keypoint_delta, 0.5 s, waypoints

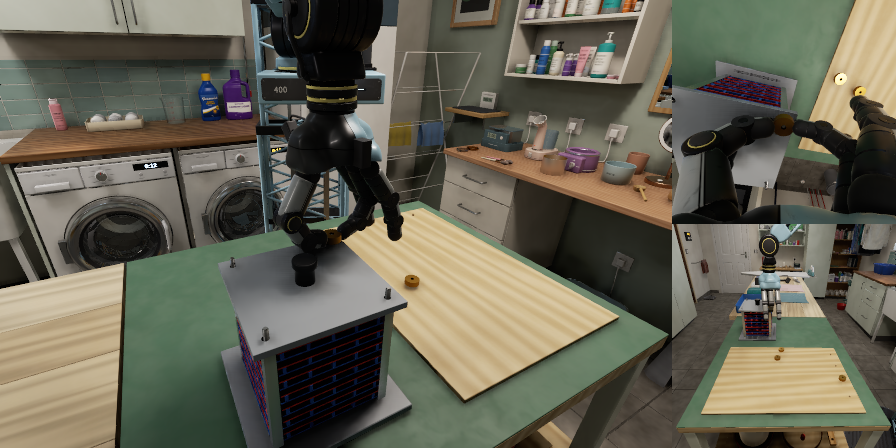R -3 239 436, 1 100 1, 79 -1 61, 21, tips 0 -23 157, 30 95 176, 0 20 160, -30 94 176. Base. Camera 413, 0 44 90, 100 -1 0

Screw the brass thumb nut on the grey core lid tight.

R501482501490499494508499507t500493501i500509496m500507500r500508496 B500500500
